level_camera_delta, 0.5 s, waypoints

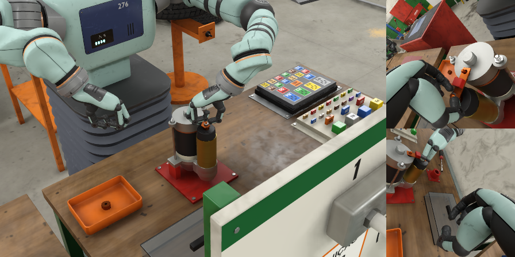R -187 543 727, 0 100 0, 98 0 -20, 6, tips 14 26 91, 15 52 91, 5 37 62. L 7 610 826, 0 100 0, 100 0 10, 5, tips 15 -26 90, 15 -52 92, 5 -36 59. Base. Camera 795, -2 60 80, 100 3 0

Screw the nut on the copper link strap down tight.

R500500500500500500501t500500500i501500501m500500499 L503500501500408499500t500500500i500500500m500500504 B500499500
